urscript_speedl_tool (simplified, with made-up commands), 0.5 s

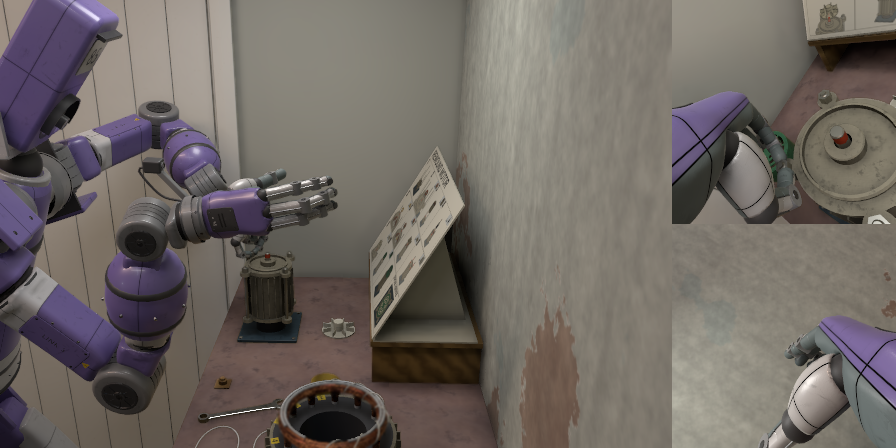R -50 257 861, 79 -18 59, 58 -10 -81, 96, tips 15 -12 123, 21 106 124, 4 106 125, -13 107 122. L -196 589 1366, 0 100 0, -59 0 -81, 2, tips 19 -34 107, 18 -57 109, 6 -45 63, -10 -42 56. Base. Camera 747, 0 35 94, 100 0 0

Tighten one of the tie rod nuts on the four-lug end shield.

right: speedl(in_tool([0.000, 0.000, 0.000, 0.00, 0.00, 0.00]), a=5)
right: rq_move(0)
right: set_thumb([0.000, 0.000, 0.000])
right: set_index([0.000, 0.000, 0.000])
right: set_middle([0.000, 0.000, 0.000])
right: set_ring([0.000, 0.000, 0.000])
left: speedl(in_tool([0.000, 0.000, 0.000, 0.00, 0.00, 0.01]), a=5)
left: rq_move(255)
left: set_thumb([0.000, 0.000, 0.000])
left: set_index([0.000, 0.000, 0.000])
left: set_middle([0.000, 0.000, 0.000])
left: set_ring([0.000, 0.000, 0.000])
set_base([0.000, 0.000, 0.000])
